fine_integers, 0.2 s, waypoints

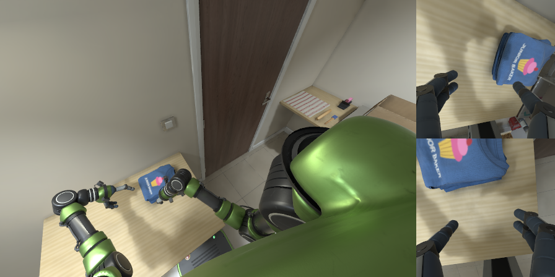R 392 19 1027, 13 2 -99, -7 -100 -3, 98, tips 0 -58 145, 12 57 146, -12 57 147. L 528 247 1027, -1 -32 -95, 18 -93 31, 98, tips 0 58 146, 12 -57 147, -12 -57 147. Base. Camera 99 -37 1817, 54 -32 -78, -50 -86 0
39174,1908,102682,-31060,1078,-1941,9779,0,-5777,14527,1152,5716,14641,-1151,5709,14669,52843,24663,102722,28097,2485,-573,9760,0,5787,14600,1152,-5673,14713,-1152,-5693,14711,0,0,0

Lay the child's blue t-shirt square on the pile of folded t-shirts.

36476,-1600,103231,-30801,1503,-1688,10825,0,-6477,14527,1151,6316,14641,-1152,6409,14669,50764,26118,103241,28127,2851,-457,10961,0,6487,14500,1152,-6374,14613,-1152,-6393,14611,4,-1,-2
